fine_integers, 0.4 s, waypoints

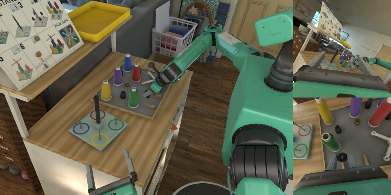R 535 -250 86, 56 -4 -83, -6 -100 0, 30. L 464 304 250, 62 -76 20, -77 -53 36, 110. Base. Camera 243 677 865, 23 -73 -64, -93 -35 7
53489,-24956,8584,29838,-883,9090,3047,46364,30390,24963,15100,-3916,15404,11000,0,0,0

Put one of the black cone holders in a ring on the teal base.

55325,-10399,11127,30595,4956,9310,0,46398,30425,24931,15104,-3920,15401,11000,10,6,3
